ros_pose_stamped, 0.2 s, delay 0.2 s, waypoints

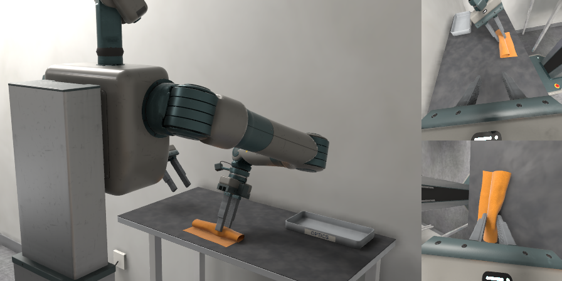R 487 -29 25, -43 3 -90, 90 -7 -43, 29. L 578 233 98, -5 -71 -71, -100 7 0, 60. Base. Camera -787 -948 677, 78 59 -22, 61 -80 0
right_pose: {position: {x: 0.4874, y: -0.0292, z: 0.0245}, orientation: {x: -0.715, y: -0.663, z: 0.150, w: 0.163}}
right_gripper: {position: 0.0293}
left_pose: {position: {x: 0.5783, y: 0.2329, z: 0.0982}, orientation: {x: 0.629, y: -0.677, z: 0.261, w: 0.281}}
left_gripper: {position: 0.0604}
base: {forward: 0.0000, left: 0.0000, turn_left: 0.000}

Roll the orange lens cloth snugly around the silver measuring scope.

right_pose: {position: {x: 0.4839, y: -0.0299, z: 0.0234}, orientation: {x: -0.723, y: -0.670, z: 0.116, w: 0.121}}
right_gripper: {position: 0.0234}
left_pose: {position: {x: 0.5780, y: 0.2323, z: 0.0986}, orientation: {x: 0.629, y: -0.677, z: 0.261, w: 0.281}}
base: {forward: 0.0001, left: 0.0001, turn_left: 0.000}
